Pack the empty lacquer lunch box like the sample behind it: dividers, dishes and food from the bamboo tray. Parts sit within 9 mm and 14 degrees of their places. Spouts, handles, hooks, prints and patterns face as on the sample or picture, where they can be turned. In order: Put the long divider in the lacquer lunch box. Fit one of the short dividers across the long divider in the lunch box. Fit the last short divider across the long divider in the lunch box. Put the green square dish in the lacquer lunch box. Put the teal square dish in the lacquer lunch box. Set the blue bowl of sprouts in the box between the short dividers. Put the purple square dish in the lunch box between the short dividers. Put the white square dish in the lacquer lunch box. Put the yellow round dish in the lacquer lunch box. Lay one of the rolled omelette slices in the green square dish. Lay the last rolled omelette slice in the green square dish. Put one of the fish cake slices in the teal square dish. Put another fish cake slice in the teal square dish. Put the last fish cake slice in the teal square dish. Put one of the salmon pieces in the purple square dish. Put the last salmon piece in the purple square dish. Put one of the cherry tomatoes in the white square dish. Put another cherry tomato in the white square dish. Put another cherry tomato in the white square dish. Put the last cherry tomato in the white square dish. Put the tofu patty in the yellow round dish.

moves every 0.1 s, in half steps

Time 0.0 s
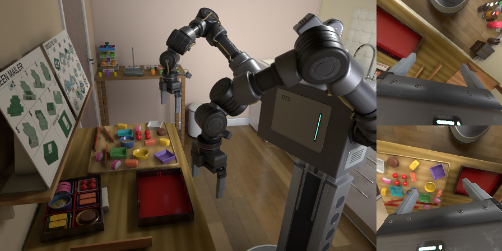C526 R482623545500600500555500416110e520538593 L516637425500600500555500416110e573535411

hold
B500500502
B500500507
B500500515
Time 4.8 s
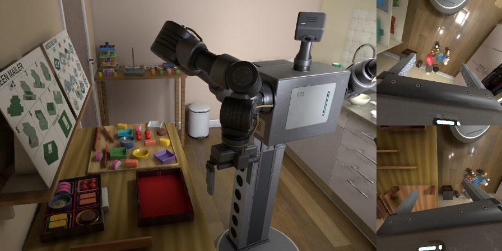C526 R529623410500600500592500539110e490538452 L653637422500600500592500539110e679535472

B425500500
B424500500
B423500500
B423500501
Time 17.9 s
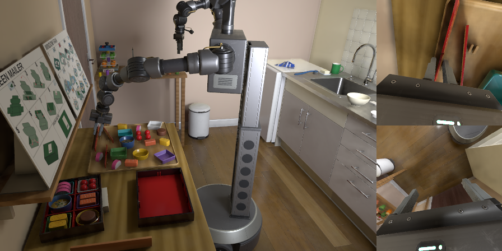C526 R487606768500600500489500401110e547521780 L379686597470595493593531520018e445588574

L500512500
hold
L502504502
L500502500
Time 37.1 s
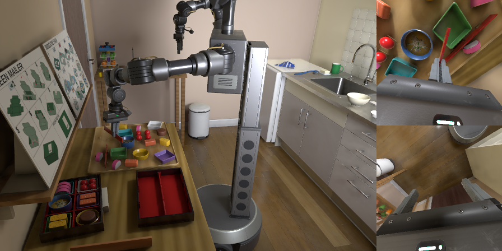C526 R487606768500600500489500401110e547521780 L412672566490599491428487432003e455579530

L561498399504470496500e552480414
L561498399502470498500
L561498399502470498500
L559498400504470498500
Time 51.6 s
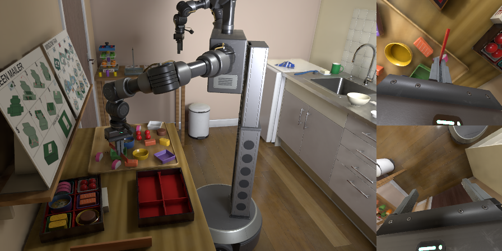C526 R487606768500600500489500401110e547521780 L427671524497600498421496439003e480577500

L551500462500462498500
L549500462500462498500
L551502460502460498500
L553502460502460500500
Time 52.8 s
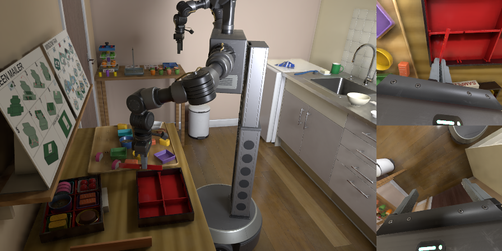C526 R487606768500600500489500401110e547521780 L459672499500600500496500400003e512579484

L553504460500464500500
L553504460500468500500
L546504465502478500500
L534502476500490500500
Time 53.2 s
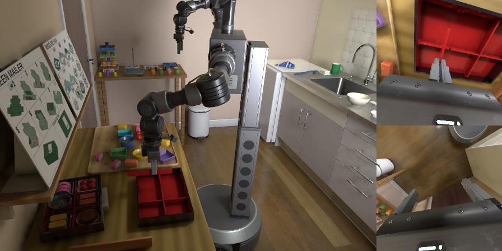C526 R487606768500600500489500401110e547521780 L469673492500600500517500401003e523579481

L519502487
hold
hold
hold
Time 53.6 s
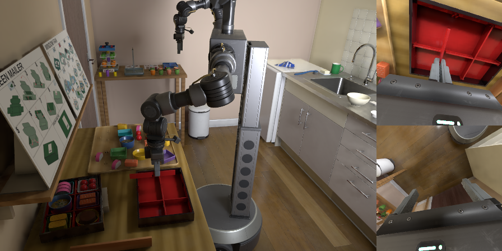C526 R487606768500600500489500401110e547521780 L472673490500600500518500402003e526579481

hold
hold
hold
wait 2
L516502495500500504500e526506498
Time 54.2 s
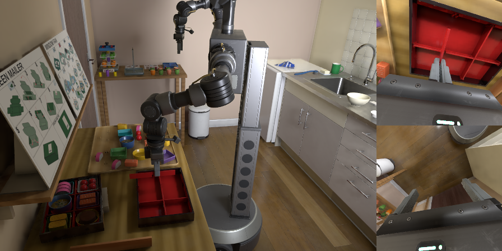C526 R487606768500600500489500401110e547521780 L471673490500600500518500402003e526579481

L529506490500500506500e548506497
L539512489499500508500e556510498
L533516492499500508500e550502496
L522518494498500506500e532502500
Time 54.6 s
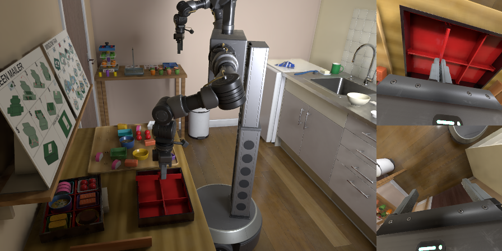C526 R488606767500600500489500401110e547521780 L479676488495600499518500402003e535580480

L512518495
L504512500500500502500
L508510501
L508510501502500494500
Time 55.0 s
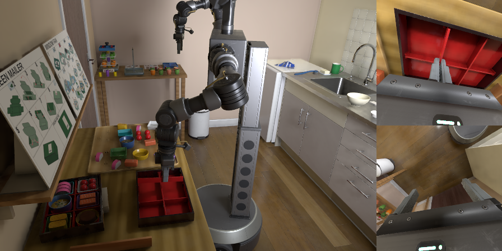C526 R487606768500600500489500401110e547521780 L480678488494600499518500402003e537581480

L504514500501500490500
L498514500501500490500
L496514500502500494500
L498510498
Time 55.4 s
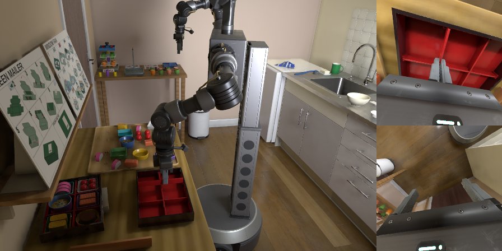C526 R487606768500600500489500401110e547521780 L480681488500600500518500402003e532580480

hold
L502502500
L500504504
hold
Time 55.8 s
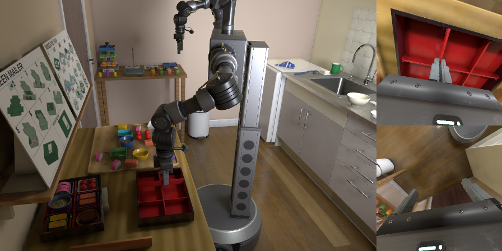C526 R487606768500600500489500401110e547521780 L480682488500600500518500402003e531580480

L498504500
hold
L500502498
hold
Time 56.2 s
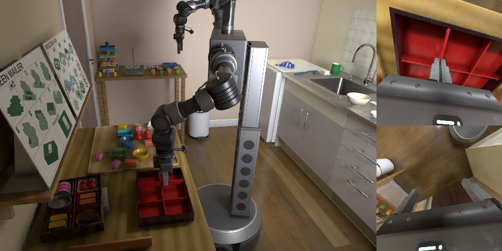C526 R487606768500600500489500401110e547521780 L480683488500600500518500402003e531581480

hold
hold
L502504500
L504510500
hold
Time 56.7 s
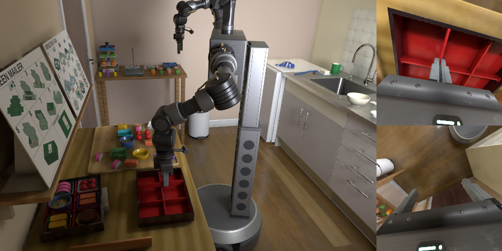C526 R487606768500600500489500401110e547521780 L480684488500600500518500402003e531581480

L500504496
L496502496
L494502498
L498502502
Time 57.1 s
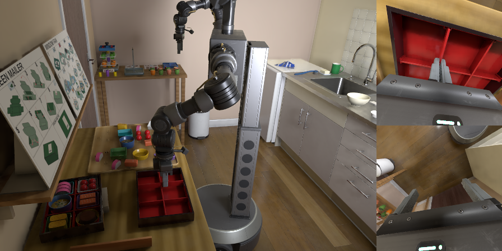C526 R487606768500600500489500401110e547521780 L480684487500600500518500402003e530581480

L500502504
L502506502
L502508498
hold
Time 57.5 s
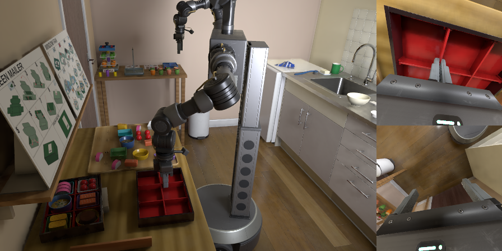C526 R487606768500600500489500401110e547521780 L480685487500600500518500402003e530581480

hold
hold
L500504500
L500508500
L500508500
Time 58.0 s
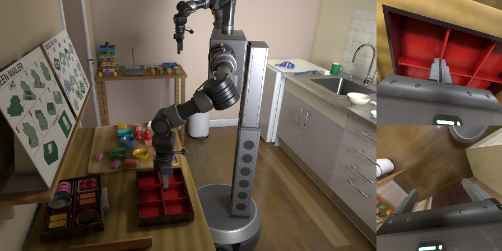C526 R487606768500600500489500401110e547521780 L480686487500600500518500402003e529581480

hold
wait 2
L500500500500500500512
hold
hold
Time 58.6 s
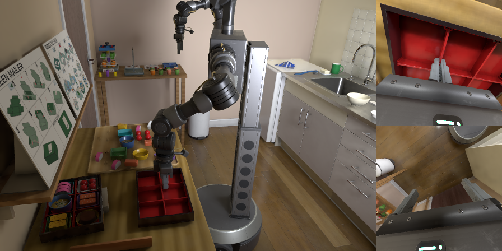C526 R487606768500600500489500401110e547521780 L480687487500600500518500402006e529581480

L500498500
hold
hold
hold
hold
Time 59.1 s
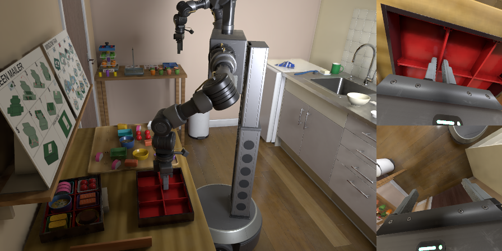C526 R487606768500600500489500401110e547521780 L480686487500600500518500402015e529581480

L500478502
L496456506
L478440524
L457440545
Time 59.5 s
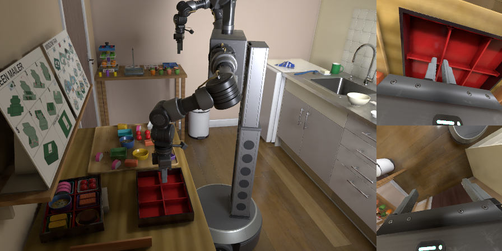C526 R488606768500600500489500401110e547521780 L477678490499600500518500402015e531580480

L434454565
L425476573500500498529
L419490580
L421496580
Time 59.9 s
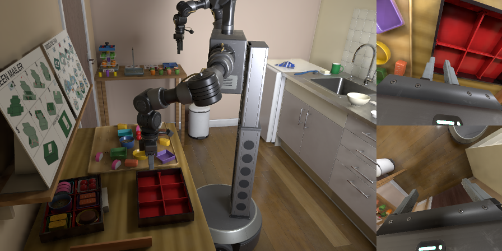C526 R487606768500600500489500401110e547521780 L462673506500600500518500402031e515579483

L423498580e398492531
L423498580e396490537
L421498580
L421502578
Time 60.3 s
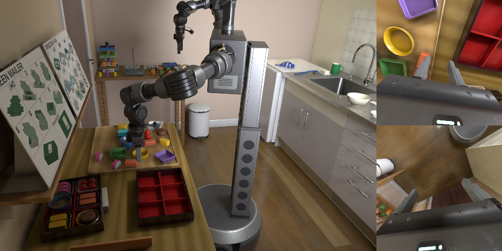C526 R487606768500600500489500401110e547521780 L447672522500600500518500402044e495578491

L421506578
L421508578
L421512580
L425512577
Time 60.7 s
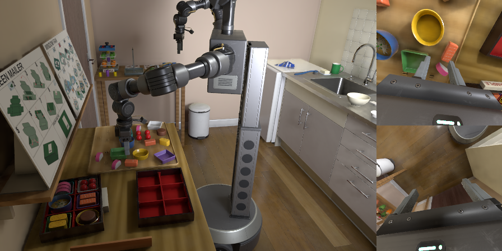C526 R487606768500600500489500401110e547521780 L433674536500600500518500402044e477579503

L431514573e431508569
L438512563e442506564
L455510545e456502551
L470506530e474502534
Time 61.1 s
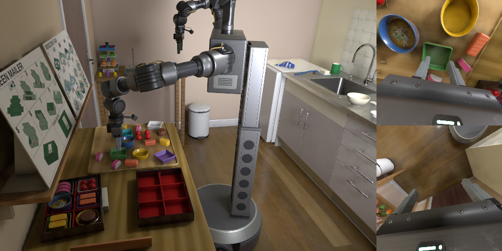C526 R487606768500600500489500401110e547521780 L420677549501600500518500402044e464581517

L487504513
L494500504
L500500500
hold
hold
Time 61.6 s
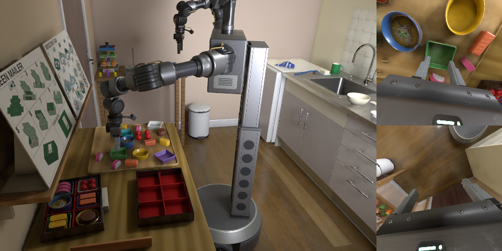C526 R487606768500600500489500401110e547521780 L419677551500600500518500402044e463581519

L500520500500502500500
L500538500500504500500
L500546500
L498536500
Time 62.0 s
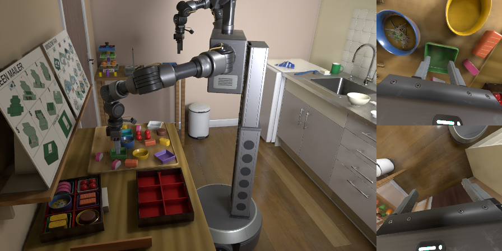C526 R487606768500600500489500401110e547521780 L418683551500600500517500401044e462585520

L500524500
L502514500
L502506500
L500502500500500500510
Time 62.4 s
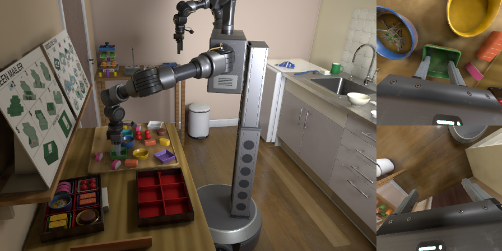C526 R487606768500600500489500401110e547521780 L419687551500600500517500401044e462587521

hold
hold
hold
hold
hold
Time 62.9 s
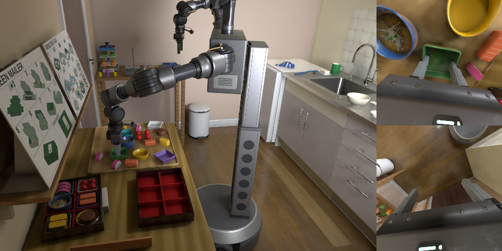C526 R487606768500600500489500401110e547521780 L418687551500600500517500401051e462587521

L502476498
L505450492
L518430467
L534432437
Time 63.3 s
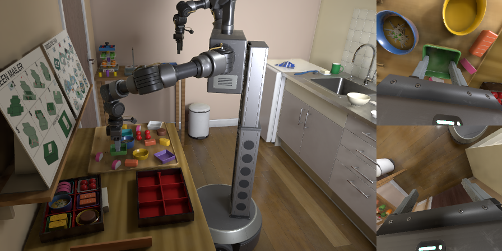C526 R487607768500600500489500401110e547521780 L420679548500600500517500401051e464582517

L546450411e561464430
L553472396e569478427
L555490392e575490433
L557496392e576494435
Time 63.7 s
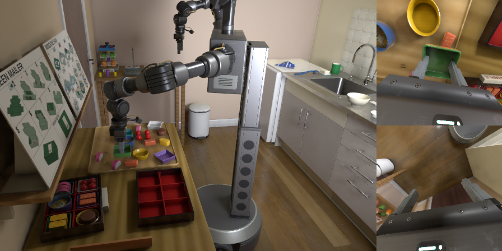C526 R487606768500600500489500401110e547521780 L429672529500600500517500401051e478578502

L557496394
L555496394
L557498394500498500500
L557500392
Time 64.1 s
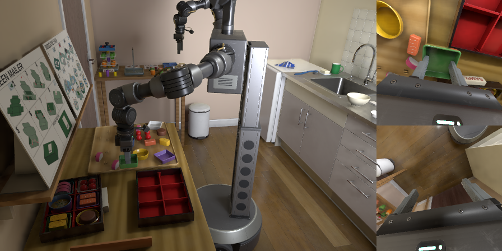C526 R487606768500600500489500401110e547521780 L441671507500600500517500401051e494577491

L555502392
L555502392
L557504392
L557506392
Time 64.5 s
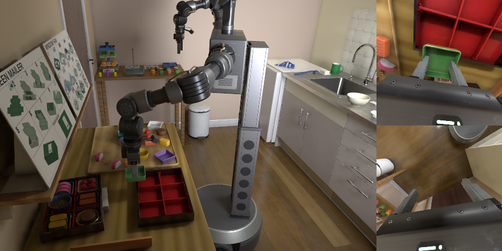C526 R487606768500600500489500401110e547521780 L451672485500600501517501402051e507579485

L555508392498498500500
L555508394
L551508400
L544508415
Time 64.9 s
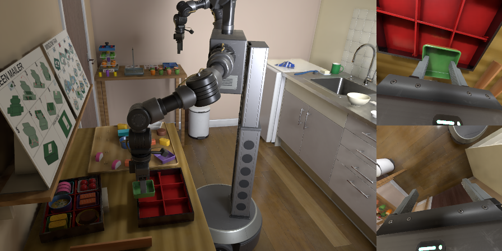C526 R487606768500600500489500401110e547521780 L462674463500600500518500402051e514580483

L535506433
L523504456
L510500477
hold
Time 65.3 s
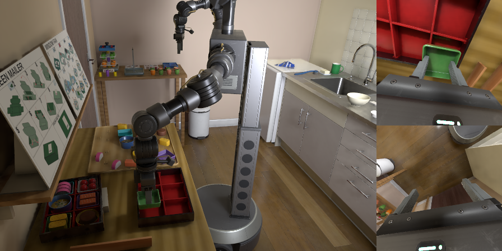C526 R487606768500600500489500401110e547521780 L467675453500600500518500402051e515580483

hold
hold
L500500500
hold
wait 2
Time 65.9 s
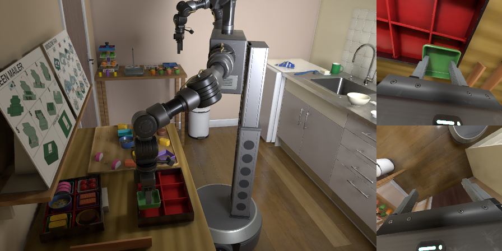C526 R487606768500600500489500401110e547521780 L467675453500600500518500402051e515580483

L511510491
L521522482
L519538483
L507546491
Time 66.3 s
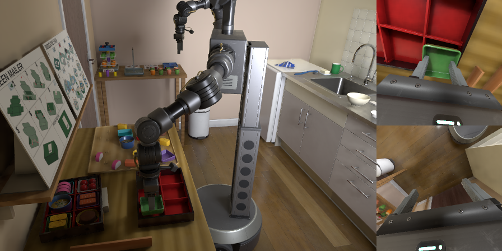C526 R487606768500600500489500401110e547521780 L470680450500600500518500402051e514582483

L502544498
L500532500
L500520502
L500510502
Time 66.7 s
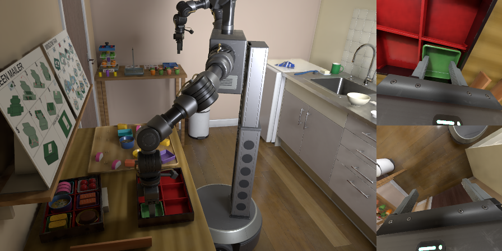C526 R487606768500600500489500401110e547521780 L470686450500600500518500402051e512584484

L500504500
hold
hold
L500502500500500500495
hold
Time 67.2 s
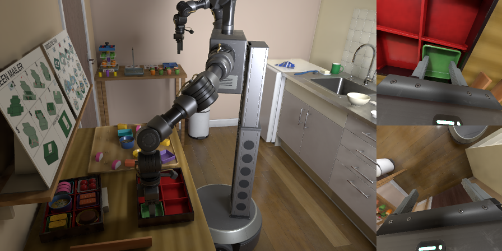C526 R487606768500600500489500401110e547521780 L470687450500600500518500402051e511584484

hold
L500502500500500500497
hold
hold
hold
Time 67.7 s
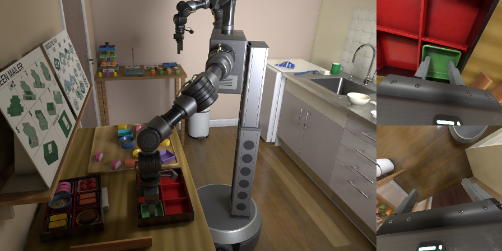C526 R487606768500600500489500401110e547521780 L470687450500600500518500402043e511584484

L500476500
L498452506
L488438533500502500500
L476442564500506500500
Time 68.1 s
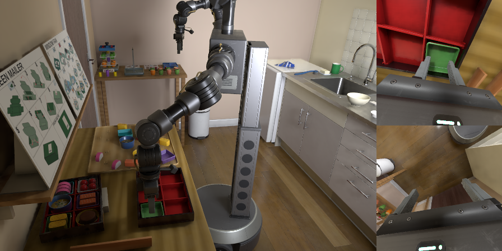C526 R487606767500600500489500401110e547521780 L470680452500600500518500402043e515582483

L466456591500512500500
L463476603500520500500
L459490607502528500500
L460496609502534500500
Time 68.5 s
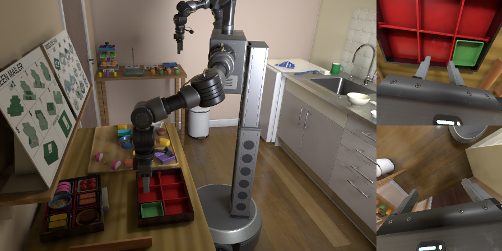C526 R487606768500600500489500401110e547521780 L463673472500600500505500400043e517580482

L461498607502534500500
Re500500500 L462498609500534500500e457494511
L460496609500534500500
L458496609500536500500
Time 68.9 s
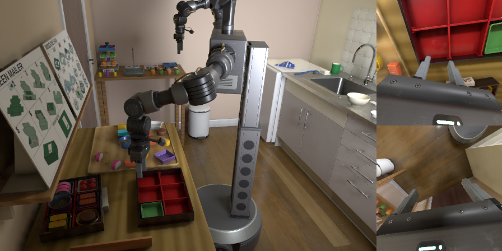C526 R487606768500600500489500401110e547521780 L456673491500600499484499401043e509579485

L462498609502536498500
L461500607502534498500
L461500607502534500500
L461500607500534500500e425494539
